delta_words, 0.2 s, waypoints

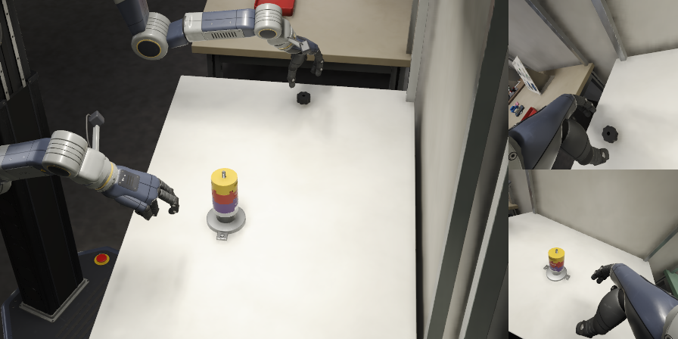R -230 1157 1192, 4 95 32, 99 0 -13, 84, tips 15 -2 124, 24 96 125, 7 96 126, -10 40 66, -21 40 59. L 113 1273 1784, 0 100 -1, -75 0 -67, 71, tips 15 -4 124, 24 -89 126, 6 -89 125, -10 -40 66, -21 -40 59. Base. Camera 1357, -1 67 74, 100 1 0

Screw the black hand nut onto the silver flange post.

R right 0t500500500i500500500m500500500r500500500l500500500 L down 6 near 1 close 6t500494500i500504500m500505500r500500500l500500500 B500500500
